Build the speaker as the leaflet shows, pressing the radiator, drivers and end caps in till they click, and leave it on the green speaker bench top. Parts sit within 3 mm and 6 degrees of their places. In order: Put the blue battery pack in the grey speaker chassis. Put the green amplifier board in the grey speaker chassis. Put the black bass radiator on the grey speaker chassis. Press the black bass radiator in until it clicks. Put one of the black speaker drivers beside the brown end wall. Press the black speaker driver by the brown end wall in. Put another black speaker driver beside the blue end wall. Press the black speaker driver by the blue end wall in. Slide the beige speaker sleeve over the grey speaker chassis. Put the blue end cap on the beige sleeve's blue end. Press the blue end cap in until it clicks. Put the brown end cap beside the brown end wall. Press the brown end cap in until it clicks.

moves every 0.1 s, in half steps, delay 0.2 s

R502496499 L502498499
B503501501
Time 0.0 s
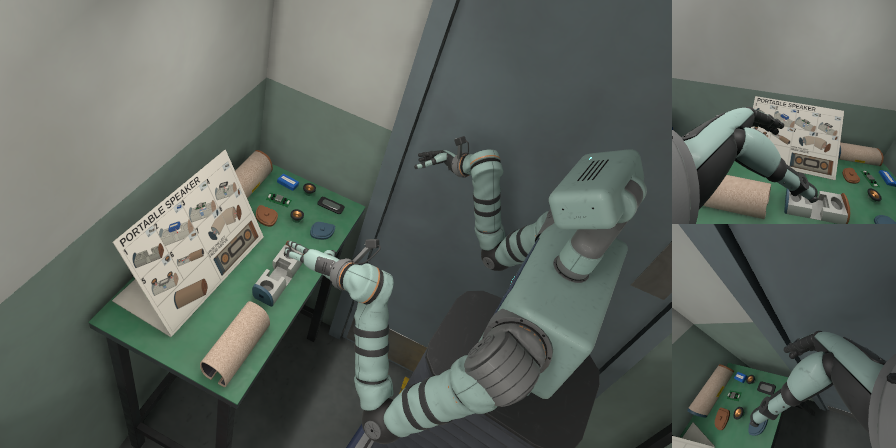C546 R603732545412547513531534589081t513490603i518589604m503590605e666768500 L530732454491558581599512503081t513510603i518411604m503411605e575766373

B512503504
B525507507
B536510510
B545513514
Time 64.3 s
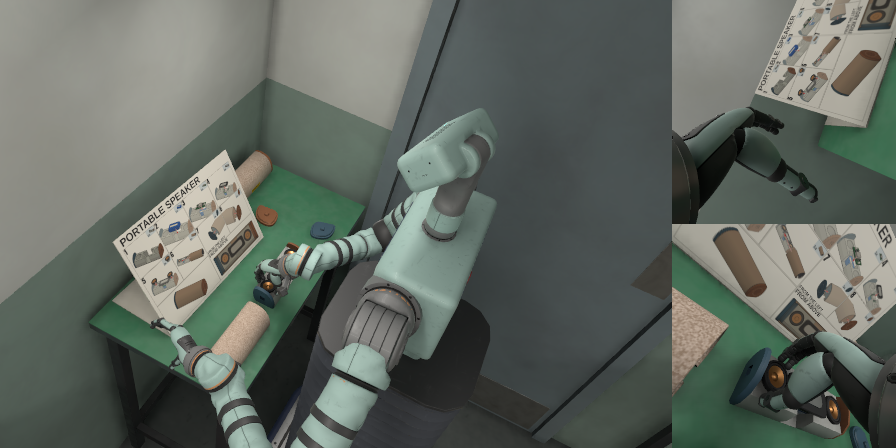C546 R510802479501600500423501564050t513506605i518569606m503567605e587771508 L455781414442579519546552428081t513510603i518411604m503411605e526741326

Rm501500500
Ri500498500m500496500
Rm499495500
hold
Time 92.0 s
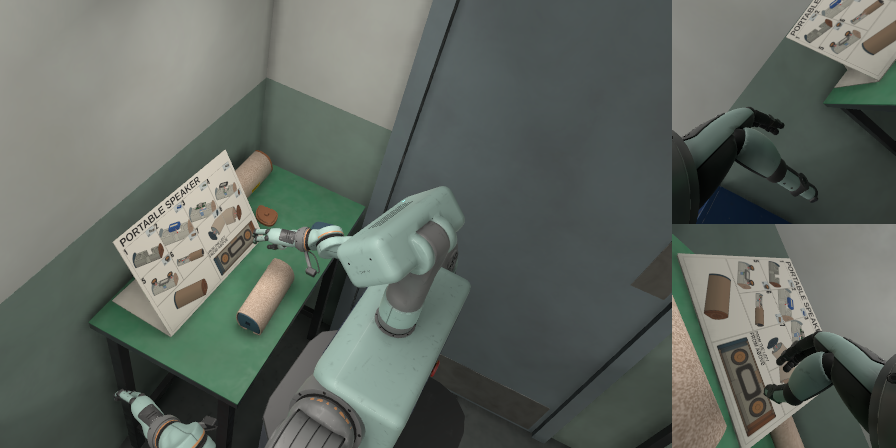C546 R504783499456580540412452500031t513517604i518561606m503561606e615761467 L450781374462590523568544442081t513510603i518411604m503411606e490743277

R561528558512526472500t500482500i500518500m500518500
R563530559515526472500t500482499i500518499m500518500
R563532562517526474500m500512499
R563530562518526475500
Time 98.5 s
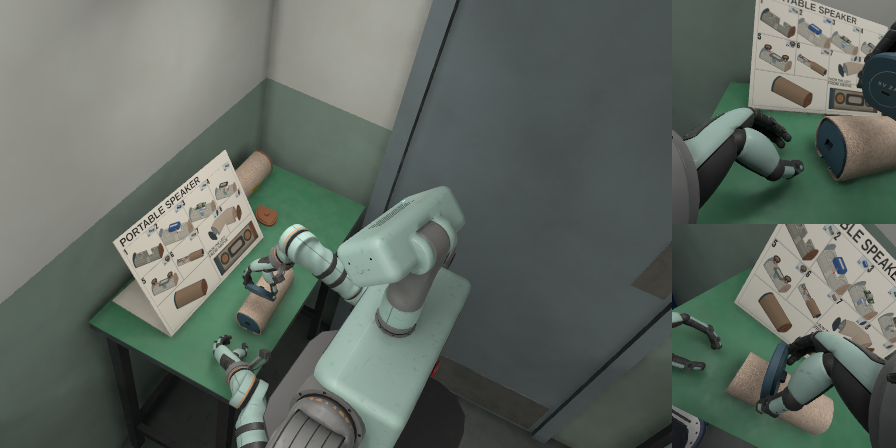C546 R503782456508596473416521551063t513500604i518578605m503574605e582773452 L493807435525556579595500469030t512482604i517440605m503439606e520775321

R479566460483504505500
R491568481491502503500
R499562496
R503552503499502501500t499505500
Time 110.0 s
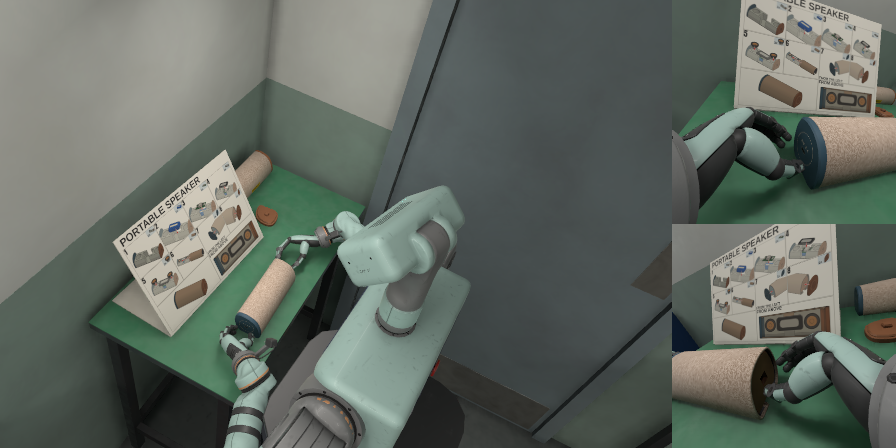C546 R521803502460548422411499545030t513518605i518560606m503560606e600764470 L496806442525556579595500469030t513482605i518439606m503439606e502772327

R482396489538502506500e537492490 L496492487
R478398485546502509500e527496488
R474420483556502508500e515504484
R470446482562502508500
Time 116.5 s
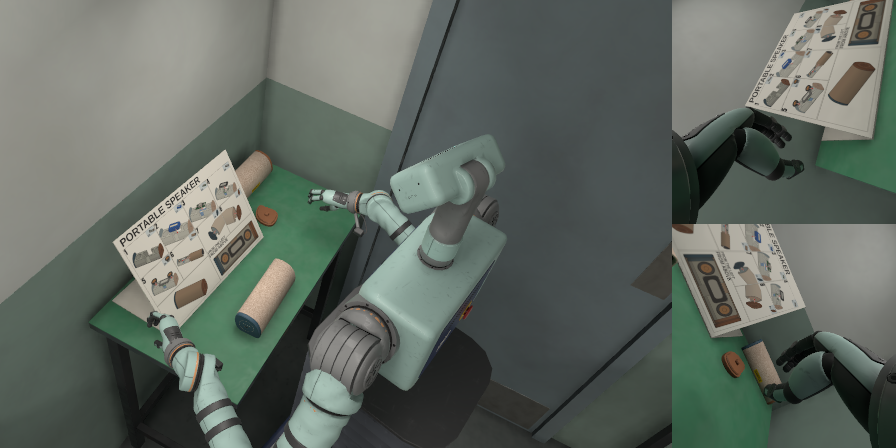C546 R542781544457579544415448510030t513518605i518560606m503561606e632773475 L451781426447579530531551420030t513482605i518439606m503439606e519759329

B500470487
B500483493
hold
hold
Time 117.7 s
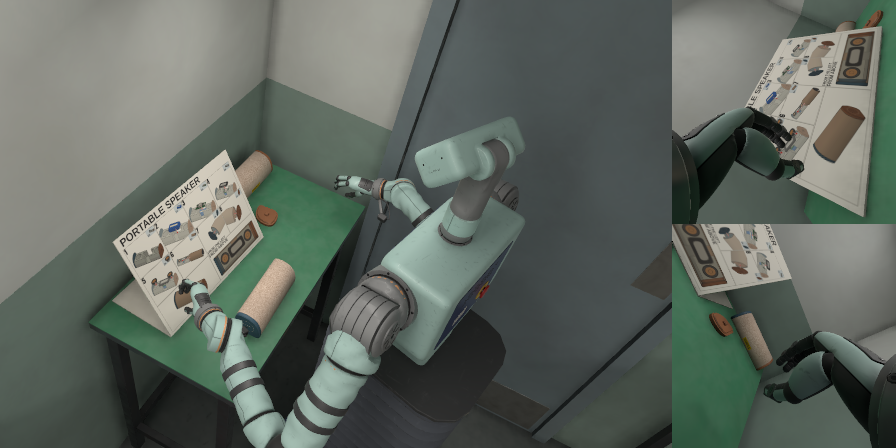C546 R558781559459579546416448514030t513518605i518560606m503561606e647773488 L462781446448579533526551418030t513482605i518439606m503439606e526759349

R491502499501498498500t500497500i500503500m500503500
R468510494506494492500t500491500i500509500m500509500
R442518487511492485500t500486500i500514500m500514500e465504521
R421524482513488479500t500483499i500517499m500517499e452504529
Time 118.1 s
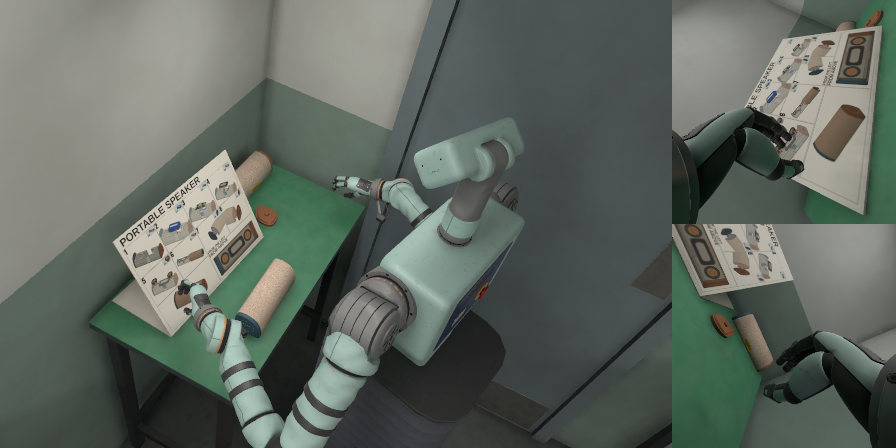C546 R556782559460579546415450513033t513517605i518562606m503562606e646773489 L461781445448579533526552418030t513482605i518439606m503439606e526759349

R409528478514486478500t500482499i500517499m500517499e444502539
R405530477515484476500t500484498i500515498m500516499e441496546
R407530479513484475500m500510500e436492547
R408530477513484475500e429488547
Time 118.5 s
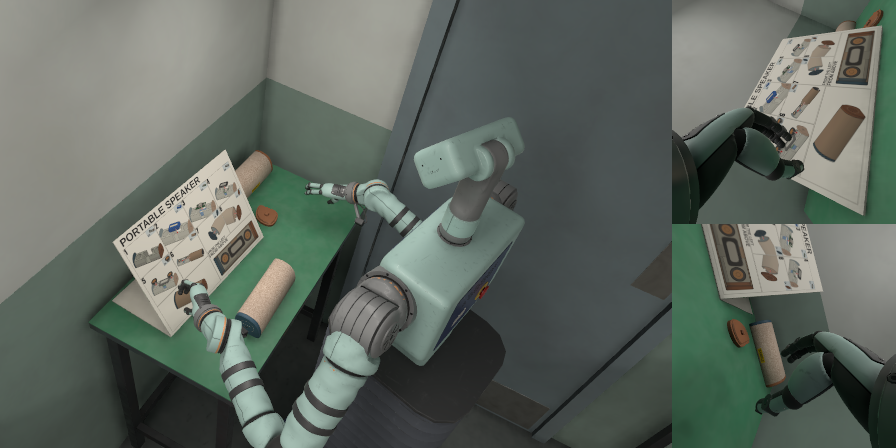C546 R538788555468580551407463500073t513497605i518582605m503582605e636774495 L461781445448579533526551418030t513482605i518439606m503439606e526759349

R408530477513484475500e424482546
R409528478512484477500e419476543
R418524480511486478500e423472540
R435520484509490481500e436472533
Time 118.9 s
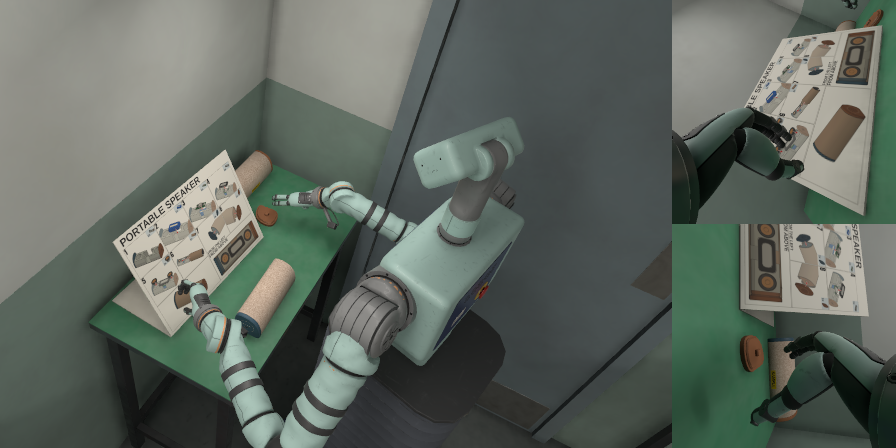C546 R518796551477579556403482485081t513490603i518589604m503589605e620771505 L461781446448579533526551418030t513482605i518439606m503439606e526759349

R458512489504492488500e455478524
R484502495502496494500e481488513
hold
hold
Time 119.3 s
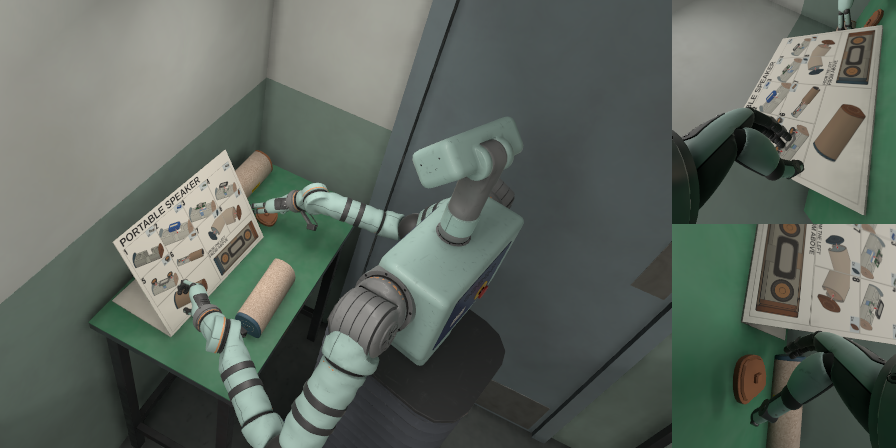C546 R505800548483578560403496478081t512490603i518589604m503589605e606766512 L461782446448579533527551418030t513482605i518439606m503439606e526759349

hold
R501498498
hold
hold
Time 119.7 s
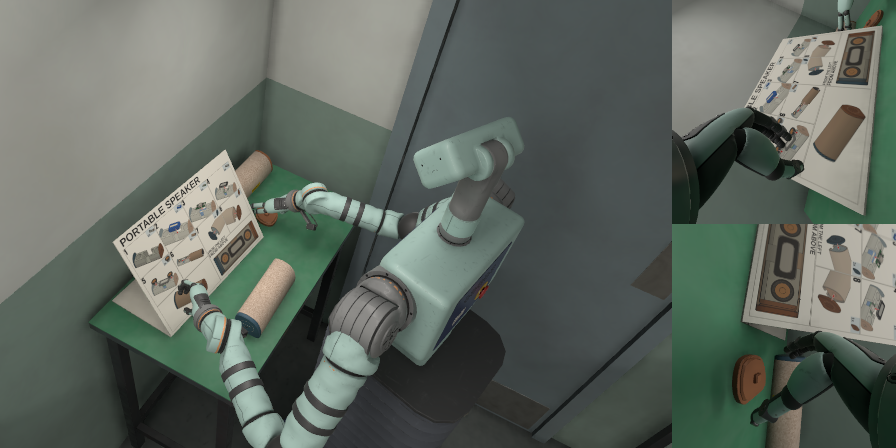C546 R505800548483578560403496478081t512490603i518589604m503589605e606765512 L461781445448579533526552418030t513482605i518439606m503439606e526759348

hold
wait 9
R500516510499500502500
R498536516
R497538518
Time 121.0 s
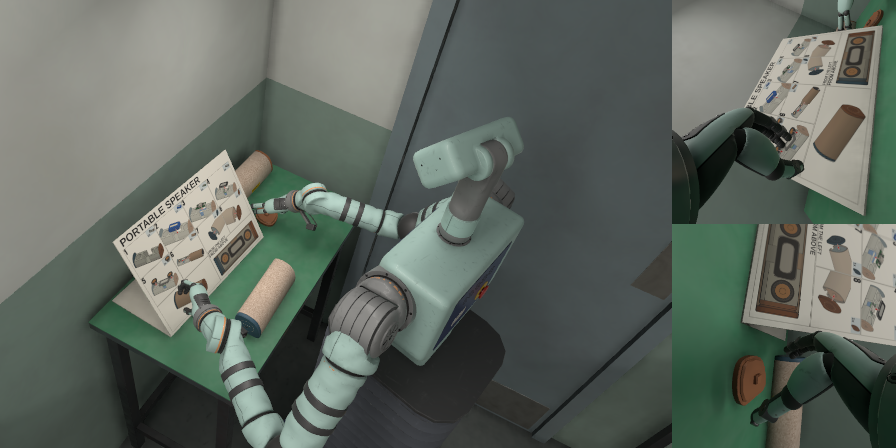C546 R505800548483578560403496478081t512490603i518589604m503589605e606766512 L461781445448579533526551418030t513482605i518439606m503439606e526759349

R498534516t500508501i500494501m500497500
R499526512t500510501i500487501m500491500
R500516507t500509501i500491501m500488500
R500506503t500507500i500493500m500488500
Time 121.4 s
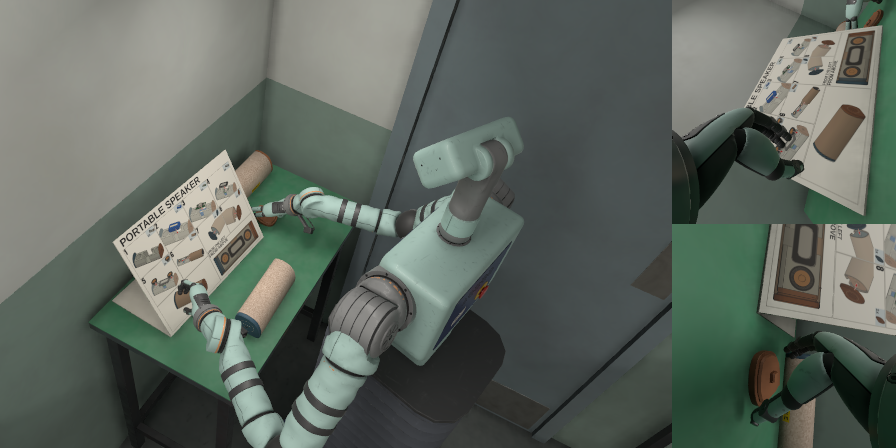C546 R504809551483579559403495478081t513491603i518587604m503589605e604764514 L461781446448579533526551418030t513482605i518439606m503439606e526759349

Rt500506500i500496500m500495500
Rt501504501m501500500
Rt501511501i500492501m500499500
Rt502519500i499487501m500496500
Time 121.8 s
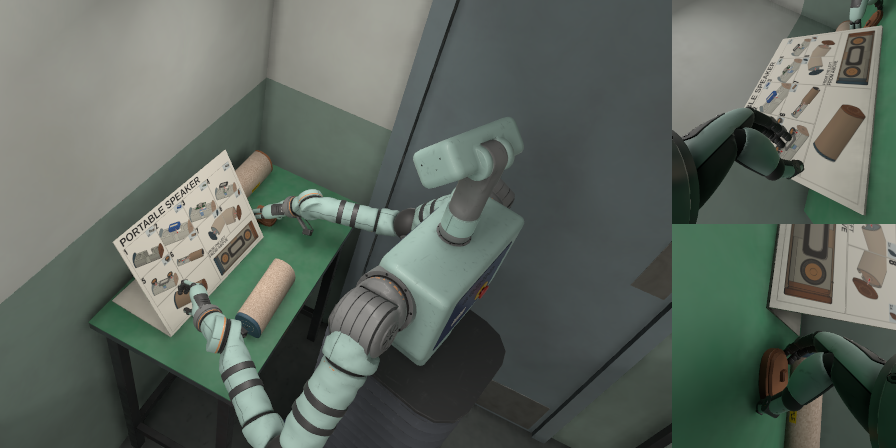C546 R504811552483579559403495478064t512500604i518578605m503576605e603764514 L461781445448579533526552418030t513482605i518439606m503439606e526759348

Rt502521500i499485501m500495500
Rt502521499i499484500m500495500
Rt502521499i499483500
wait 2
R507474498498496499500
R513450492497490498500
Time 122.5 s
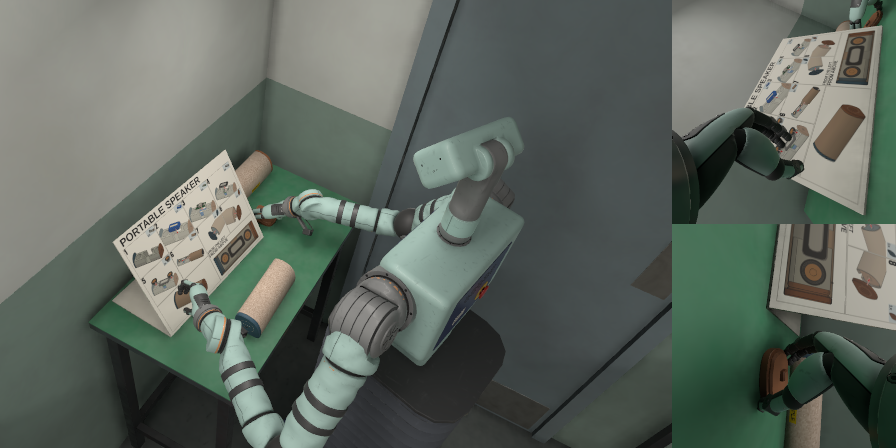C546 R504811552482579559403495478061t512502605i518578605m503574605e603764514 L461781445448579533526552418030t513482605i518439606m503439606e526759349

R530444472492476497500
R547448453491462496500
R558466441492452497500
R562482436492448497500
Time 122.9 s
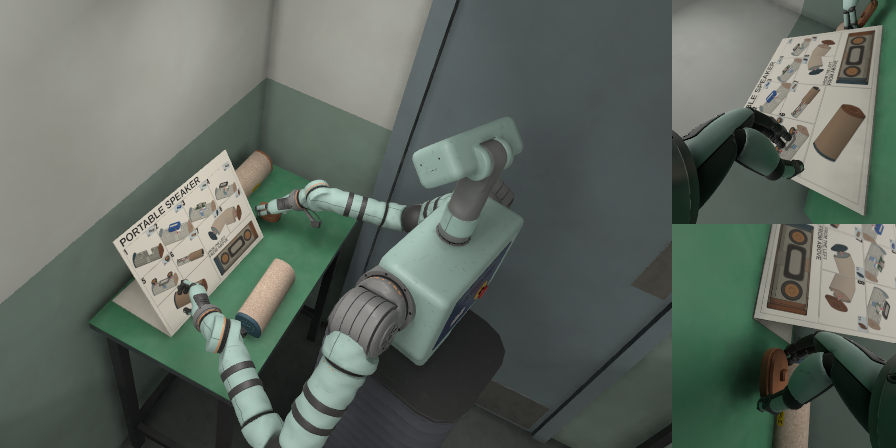C546 R508802548477581554406496465061t512502605i518578605m503574605e609763519 L461781446448579533526552418030t513482605i518439606m503439606e526759348

R562492436494446498500e564474544
R559496437497446500500
R560504435499448504500
R560510435500448507500
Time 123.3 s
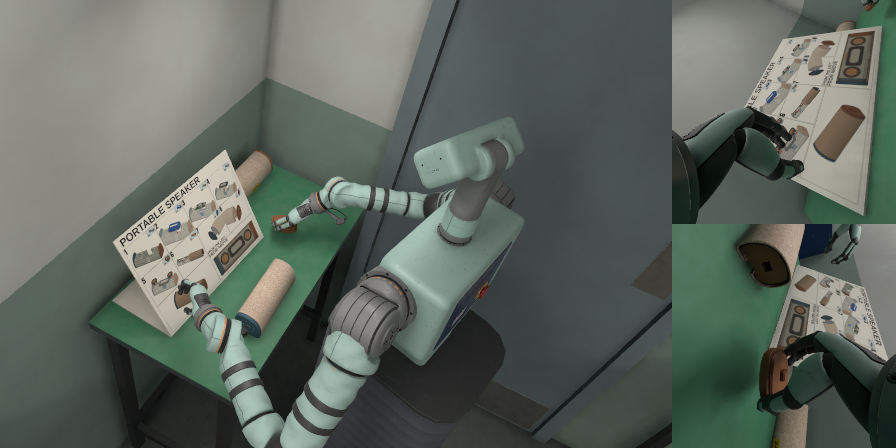C546 R520799533460583538427496432061t512502605i518578605m503574605e624759529 L461781446448579533526551418030t513482605i518439606m503439606e526759348

R557524440501452508500
R552538446504458508500e530502492
R534542463504472505500
R517542483500486503500
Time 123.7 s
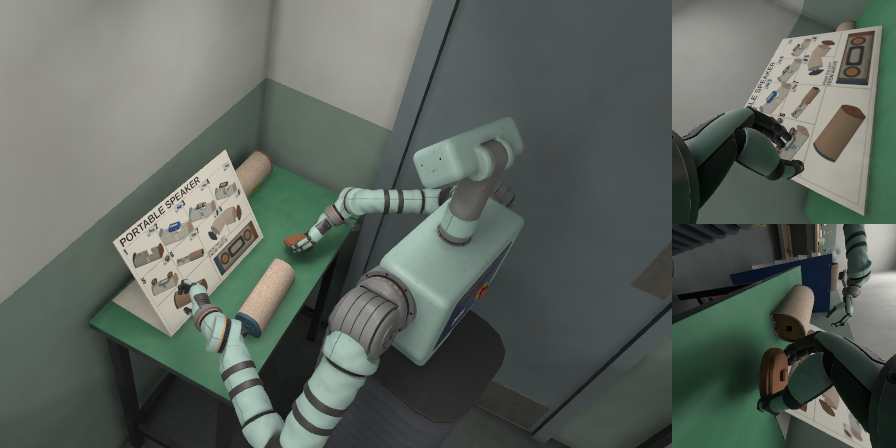C546 R532803519445580522456494410061t512502605i518578605m503574605e635754534 L461781446448579533526551418030t513482605i518439606m503439606e526759348

R508528493
R502512497500498500500t501516500i500487500m500497500
R500504500t500505500i500496500m500499500
Rt500499500i500501500m500501500
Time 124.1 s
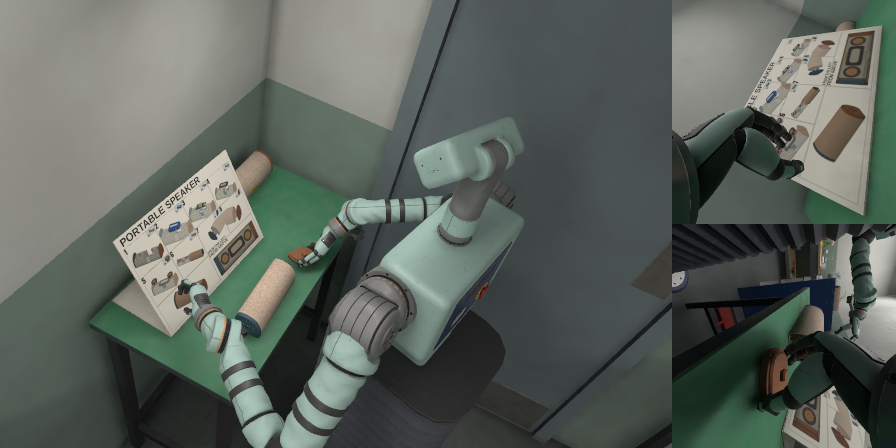C546 R535811515441579517466494406061t512502605i518578605m503574605e637757530 L461781446448579533526551418030t513482605i518439606m503439606e526759349

Ri500501500m500502500
Rt501498500i500502500m500503500
Rt501498500i500502500m500503500
Rt501494500i500505500m500508500
Rt501489499i500508500m500511500
Rt502489498i500505500
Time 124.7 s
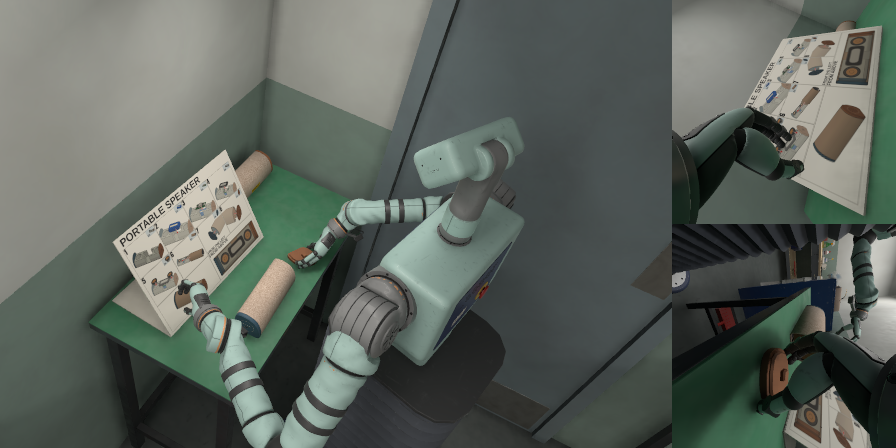C546 R535811516441579517466495406066t511500604i518581605m503577605e637757530 L461781446448579533526551418030t513482605i518439606m503439606e526759349

R503496500t501494499
Rt501500500
Rm501500500
hold
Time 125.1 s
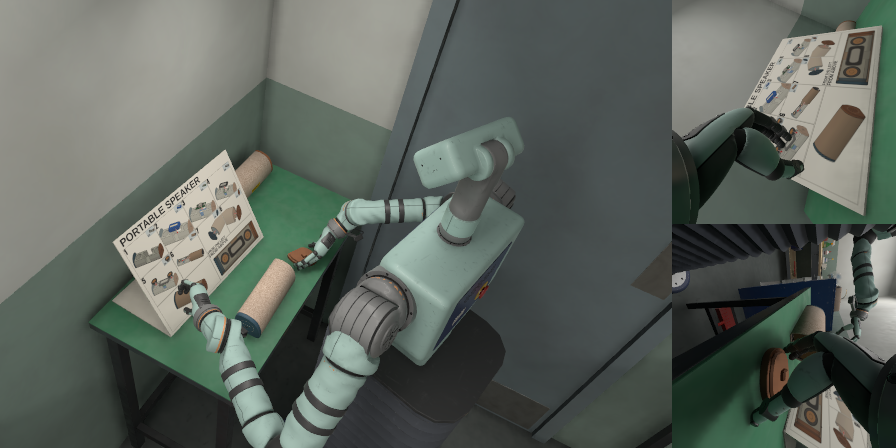C546 R535811516441579517466495406081t513489603i518588605m503587606e637757530 L461781446448579533526551418030t513482605i518439606m503439606e526759349

hold
hold
hold
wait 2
R503474502499502502500 L521482515498506503500t500505500i500496500m500495500
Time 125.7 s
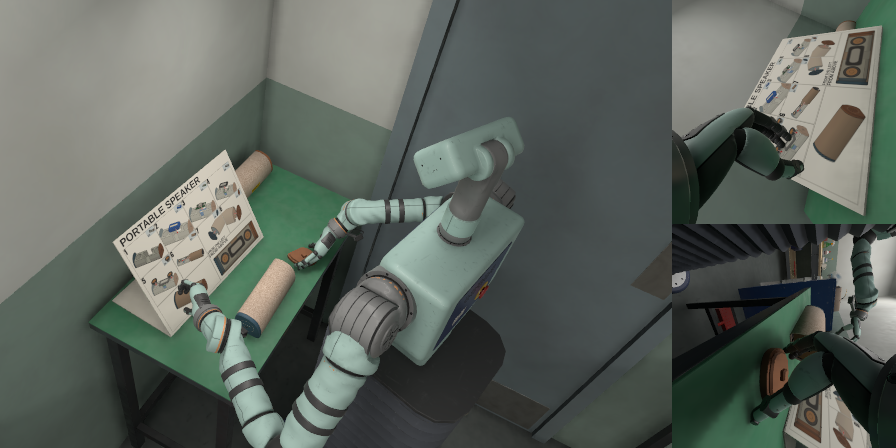C546 R535811516441579517466495406081t513491604i518587605m504588606e637757530 L461781446448579533526551418030t513482605i518439606m503439606e526759349

R504450508496508502500 L542468534494512508500t500510500i500490500m500490500
R508444523490522503500 L560462547492516511500t500515500i500485500m500485500
R513448539484536505500 L572458558492520514500t500518500i499483500m500483500
R515452548480546507500 L577460564492522514500t500519499i500483499m500482499
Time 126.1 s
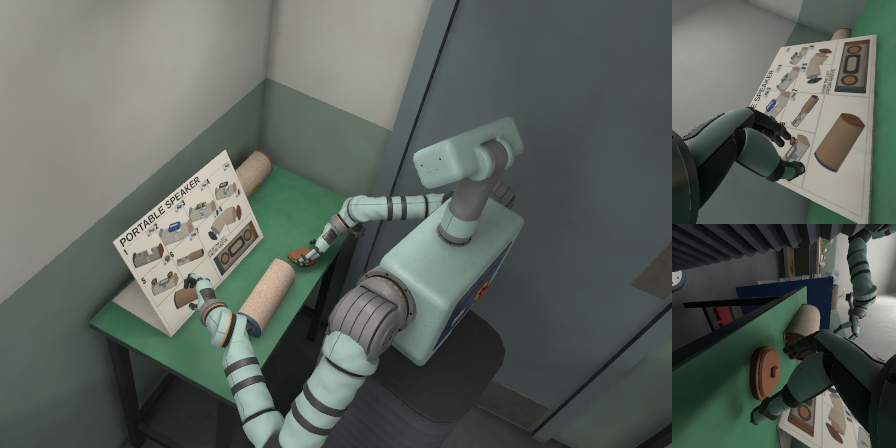C546 R535806516441579518463493407081t513491604i518587605m504588606e638755532 L465778449447578534521550416038t513486605i518435606m503435606e525760350

R515458551479548509500 L578470562489522515500t500515498i500487498m500486499
R515460551477550511500 L580478563489522515500
R515460551479550512500e536524457 L579484565489522515500
R513460549481550513500e529534444 L580490566489522515500
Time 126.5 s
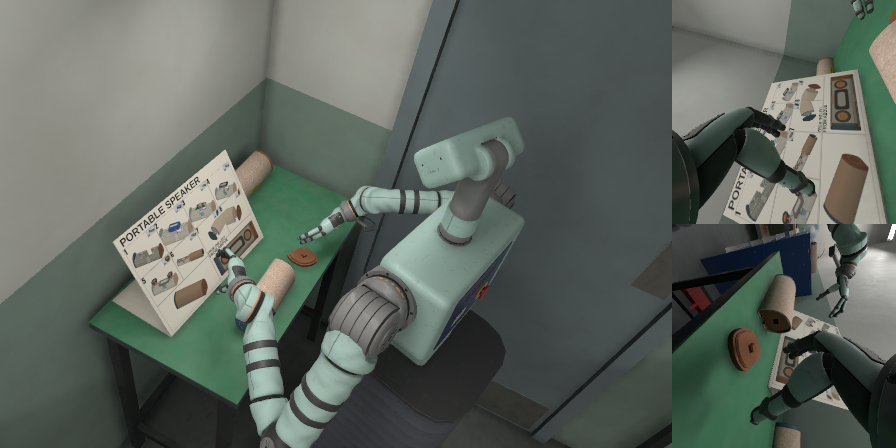C546 R538796527444579525437479426081t513491604i518587605m504588606e647753531 L482771463444575536503545411081t512507604i518414605m503414605e524763357

R513462549482550514500e518540434 L582496565488522516500
R513462549484548515500e507544426 L580502563488522516500
R515464548485546514500e494546424 L580508563488522516500
R512470538486538512500e487538433 L578518562488522516500
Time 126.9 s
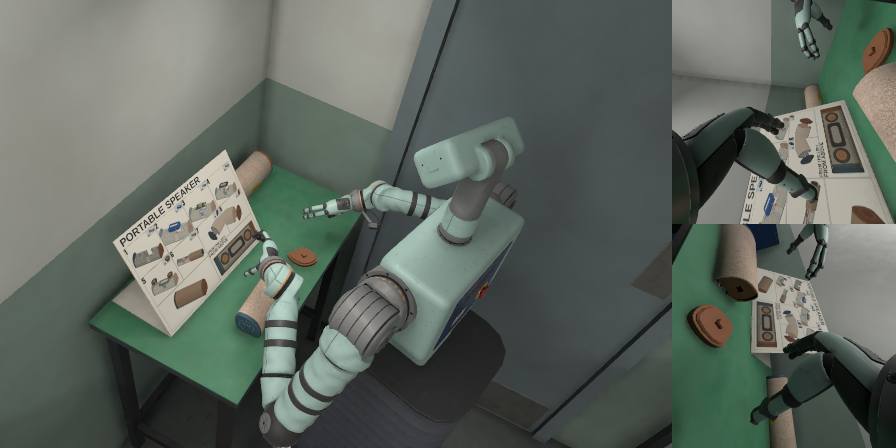C546 R541788539448579532417462459081t513491604i518587605m504588606e654759520 L499769478441571539483536408081t512511603i518411604m503411605e523768371

R508478526490528510500 L576528563489520515500
R505488514496516505500 L572540560489518515500
L569552555489518515500
L563562549491516513500
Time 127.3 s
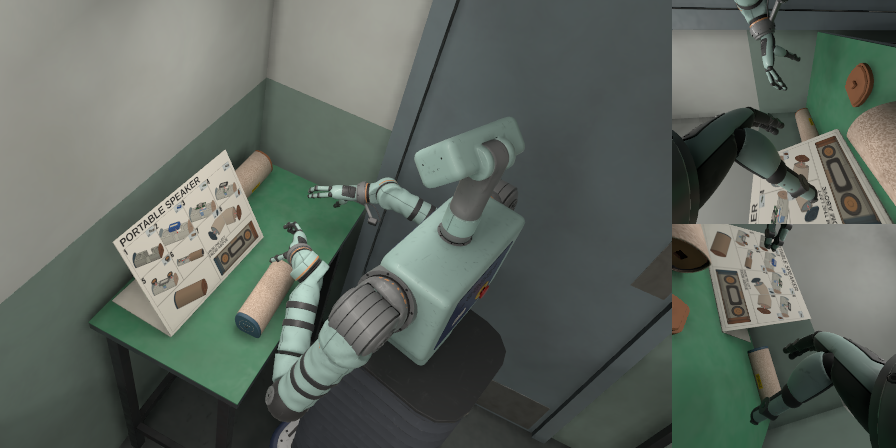C546 R544782548450578538414451488081t513491604i518587605m504588606e652767507 L517773493439567542465524410081t512511603i518411604m503411605e526772385

L557570544492514511500
L550576539493514510500
L544578532493512510500
L534566525492508507500
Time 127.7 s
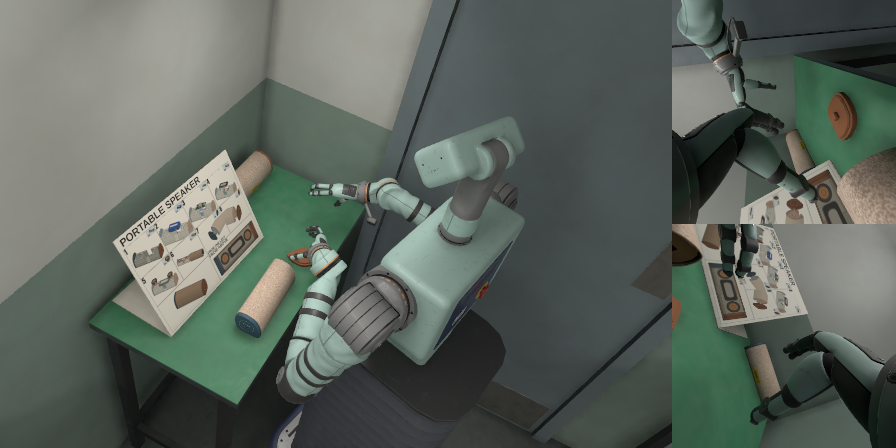C546 R544781548451578539414451490081t513491604i518587605m504588606e651768506 L531787505436563544452513413081t512511603i518411604m503411605e531773395

L524548518495506504500
L511524508
L503506500
hold
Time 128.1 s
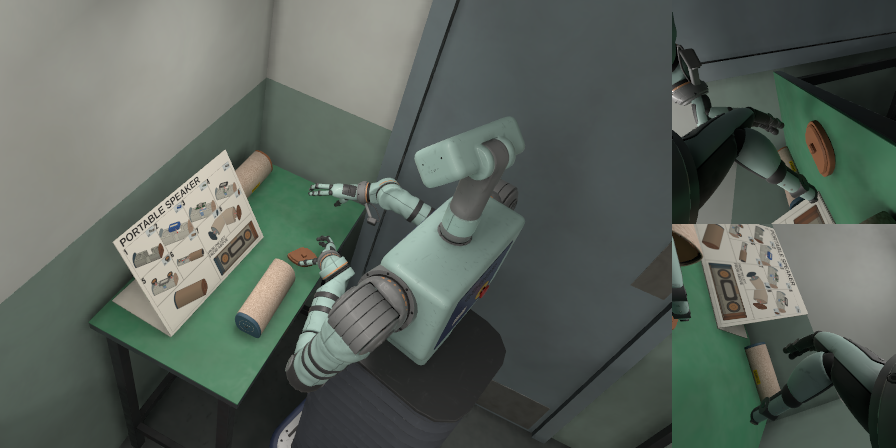C546 R544781548451578539414451490081t513491604i518587605m504588606e651768506 L539802511436561545446505416081t512511603i518411604m503411605e535773402

hold
L500496497
hold
R500496497 L500496497
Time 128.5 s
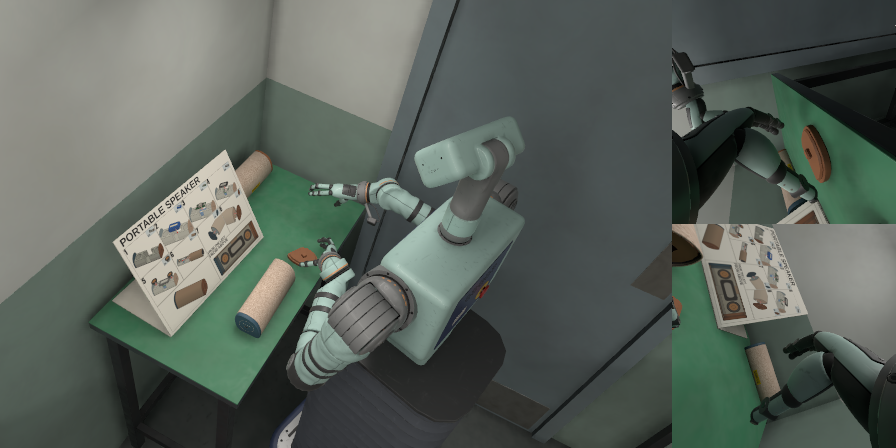C546 R544781548451578539414451490081t513491604i518587605m504588606e651768506 L539803512436562546446505416081t512511603i518411604m503411605e535773402

R498496496 L498496496
hold
L500496497
hold
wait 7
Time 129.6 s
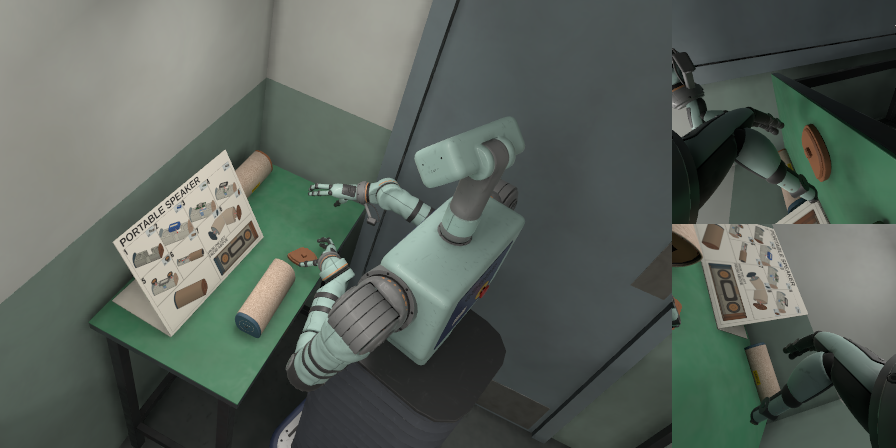C546 R544781548451578539414451490081t513491604i518587605m504588606e651768505 L539803511436562546446505416081t512511603i518411604m503411605e535773402

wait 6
L492512504500504500500
L485526511
L482530511500502500500
L485528511502502501500t500493501i500507501m500503500
L490520507t500490501i500512501m500509500
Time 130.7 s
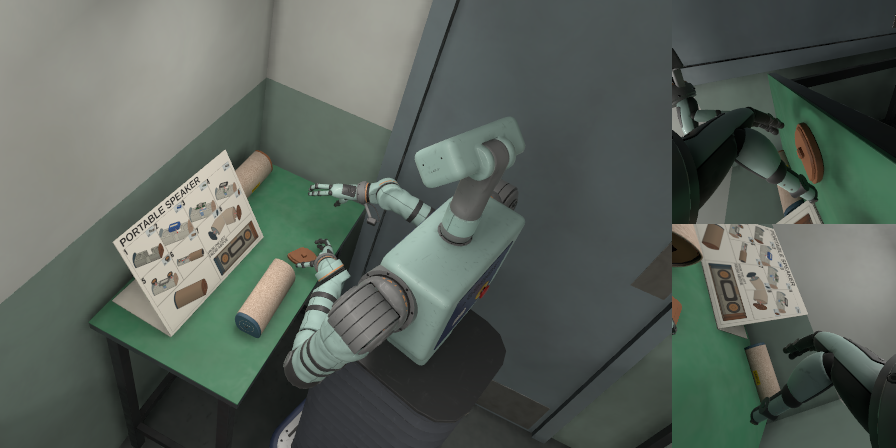C546 R544781548451578539414451490081t513491604i518587605m504588606e651768505 L537807513437562547444505417081t512511603i518411604m503411605e533773403

L492512504i500508501m500512500
L496504499t500494500i500505500m500511500
Lt500494500i500504500m500505500
Li500503500m501500500
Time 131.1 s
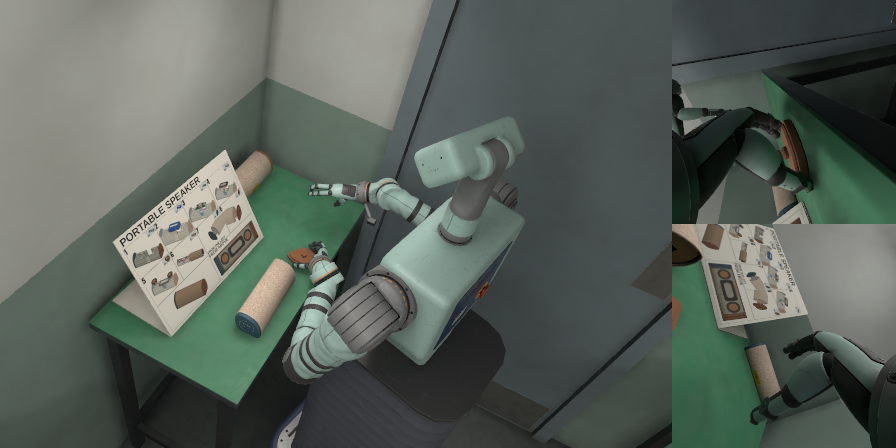C546 R544781548451578539414451490081t513491604i518587605m504588606e651768505 L534811515437561548443505418068t513501604i518421605m503421605e533772405

Lt500494501i500504501m500499500
hold
Lt500493500i500506500m500502500
Lt500494500
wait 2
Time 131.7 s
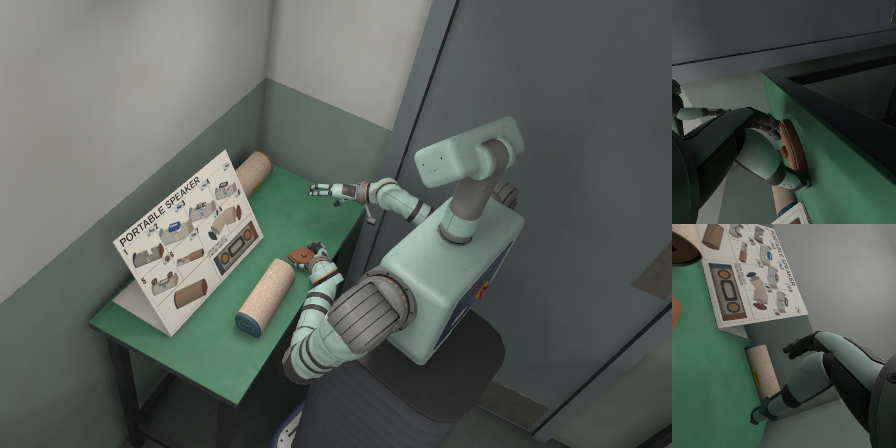C546 R544781548451578539414451490081t513491604i518587605m504588606e651768505 L534811515437561548443506418064t512499605i518422605m503423605e533772405

hold
L500470497502496494500
L500446497503492490500e487498498
L500460497502494494500e453486510
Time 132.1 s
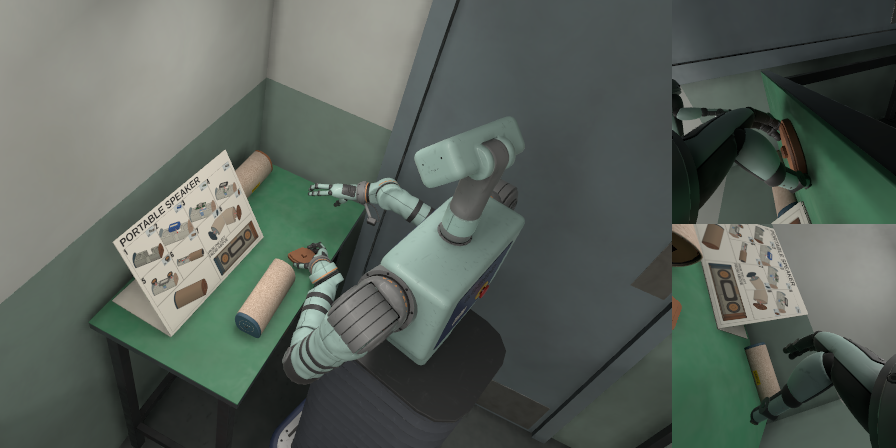C546 R544781548451578539414451490081t513491604i518587605m504588606e651768505 L534811515437562547444506418063t512499604i518422605m504425605e533772405

Le420468528
Le409452540
Le412440549
Le419432560
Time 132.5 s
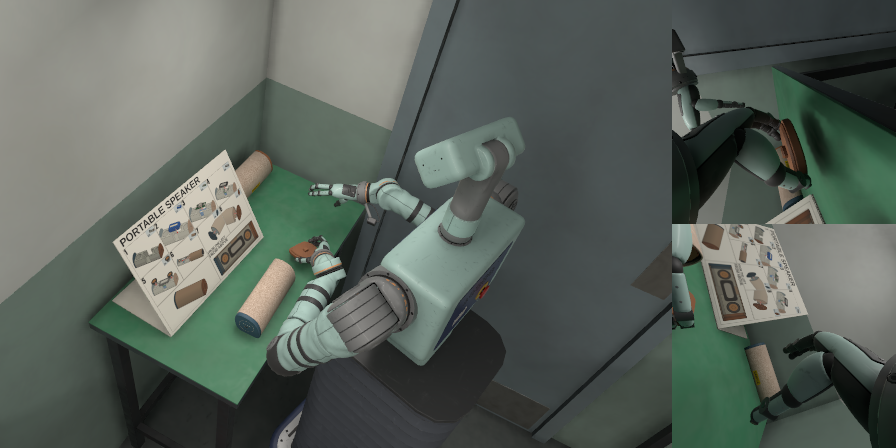C546 R544781548451578539414451490081t513491604i518587605m504588606e651768505 L535804515438563546447509416063t512499604i518422605m504425605e523769408

Le433424568
L500496497e447418573
Lt502494501i499506501e462412579
Le479410583
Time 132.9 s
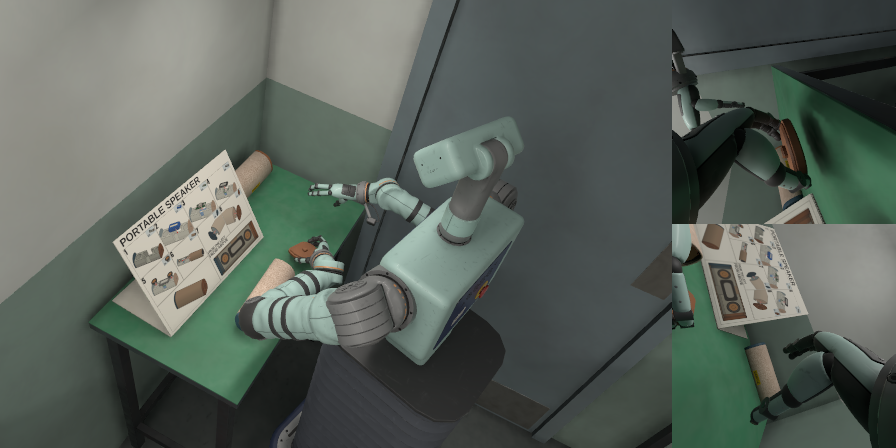C546 R544781548451578539414451490081t513491604i518587605m504588606e651768505 L534804515438563546447509416063t512499604i518422605m504425605e506754420

Le496408586
R499498494494500501500t500507501i500496501m500497500 L498494496501494491500e506422569
R495504484479500502500t500513501i500490501m500491500 L491484491511482471500e492470514
R487512473462500502500t499514501i500488500m500489500 L488478489518472451500t499494500e478512466
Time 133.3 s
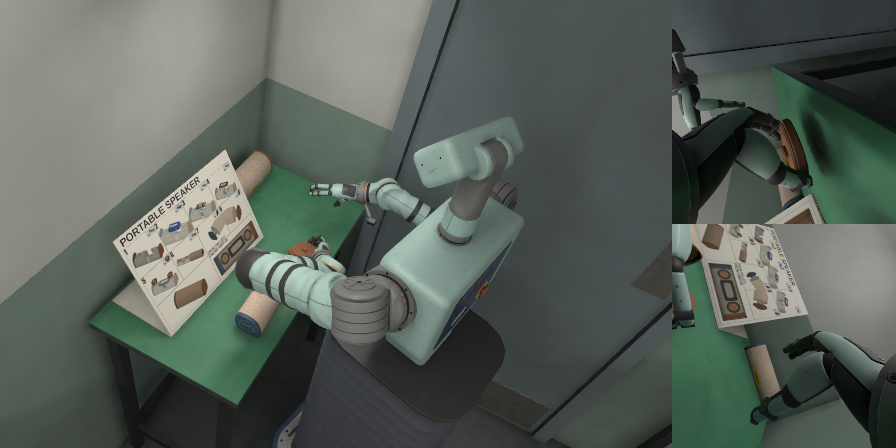C546 R544781548451578539414451490081t513491604i518587605m504587606e651768505 L534804515438563547447510416063t514499605i518422605m504425605e501735438

R480518463449502502500t499511500i500490500m500489500 L487480488520466445500e476534448
R477520456440502501500t500510500i500491500m500488500 L485484487520464445500e483540448
R477522456437502498500t500512500i500489500m500488500 L485486489519462444500e491540449
R478524459435502497500t500511500i500490500m500488500 L487484491516460445500e495538452
